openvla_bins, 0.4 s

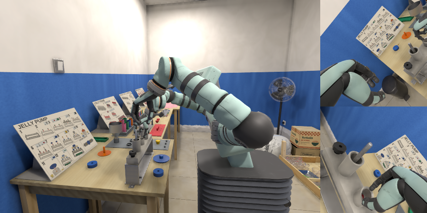R -98 154 867, 2 98 18, -98 5 -20, 10, tips 13 23 105, 13 55 105, 6 37 61. L -59 52 597, 2 98 18, 97 3 -24, 20, tips 12 -23 104, 17 -56 106, 3 -55 105. Base. Camera 467, -2 -98 -18

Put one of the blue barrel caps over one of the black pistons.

128 117 126 128 128 128 33 128 128 128 128 128 128 128 128 128 128 128 128 128 128 128 62 128 128 128 128 128 128 128 128 128 128 128 128
